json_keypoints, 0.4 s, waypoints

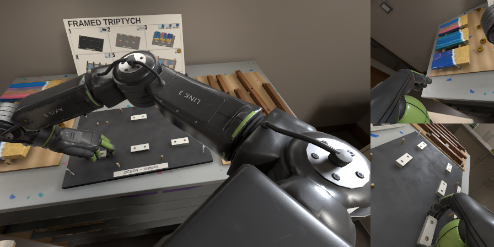R 460 -25 27, 2 -1 -100, -51 -86 0, 51, tips 15 12 125, 24 77 126, 7 78 125, -10 43 56, -22 41 51. L 438 274 215, 1 0 -100, -100 0 -1, 96, tips 15 12 123, 21 -106 124, 4 -106 125, -13 -107 122, -28 -104 102. Base. Head -41 50. Camera 81 -48 494, 48 -43 -77, -66 -75 0
{"right": {"points": [458.1, -23.8, 146.5, 478.5, 5.6, 26.6, 442.1, -55.2, 26.5], "thumb": [14.8, 11.8, 124.6], "index": [23.6, 77.4, 125.6], "middle": [6.5, 77.9, 125.0], "ring": [-9.9, 42.9, 55.9], "little": [-21.6, 41.4, 51.2]}, "left": {"points": [437.1, 274.5, 334.7, 380.2, 274.3, 214.2, 496.2, 274.3, 215.2], "thumb": [15.0, 12.0, 123.1], "index": [21.1, -105.7, 124.2], "middle": [4.0, -106.2, 125.3], "ring": [-12.5, -106.9, 121.5], "little": [-28.1, -104.4, 102.2]}, "base": [0.0, 0.0, 0.000], "head": [-0.722, 0.872]}

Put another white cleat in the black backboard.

{"right": {"points": [458.1, -23.9, 146.4, 477.5, 3.9, 26.5, 443.2, -53.5, 26.3], "thumb": [14.8, 10.6, 124.6], "index": [23.8, 78.2, 125.7], "middle": [6.4, 78.8, 125.0], "ring": [-10.1, 43.2, 55.7], "little": [-21.2, 41.4, 51.2]}, "head": [-0.721, 0.872]}
